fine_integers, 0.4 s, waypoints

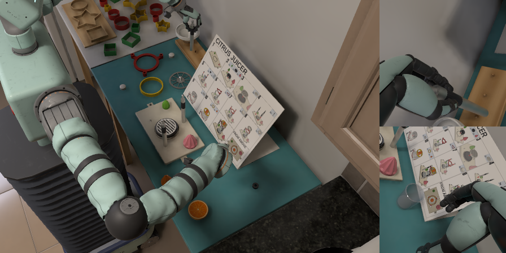R 392 -397 993, 0 1 -100, 76 65 0, 65, tips 12 0 104, 17 78 106, 4 78 105. L 639 216 980, 1 1 -100, -88 47 0, 9, tips 13 -28 104, 18 -50 106, 4 -49 105. Base. Camera 33 -878 1999, 28 52 -81, 88 -48 -1
39194,-39717,99262,-13135,-28475,-68,6543,1249,9,10419,1729,7803,10553,373,7823,10511,63937,21643,98000,-16144,26815,108,878,1267,-2807,10413,1823,-5029,10555,353,-4861,10474,0,0,0

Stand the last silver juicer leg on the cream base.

39155,-39781,99259,-13142,-28480,-61,6580,1260,-22,10408,1728,7798,10556,389,7891,10583,50670,11973,98402,-17847,25826,97,0,1383,-3894,10095,1732,-4326,10255,359,-4649,10349,-1,-6,1
